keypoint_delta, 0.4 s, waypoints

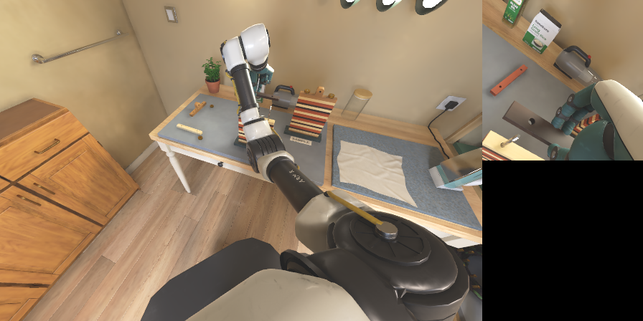R 67 334 639, 0 100 1, 36 -1 93, 17, tips 14 30 124, 24 62 125, 6 62 125, -10 43 56, -22 41 51. Base. Head -29 49. Camera 666, 1 78 63, 100 -2 0

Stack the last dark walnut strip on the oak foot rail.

R501522491503500513491500487t501520493i498490497m500491496r499500500l501499501 B500500500
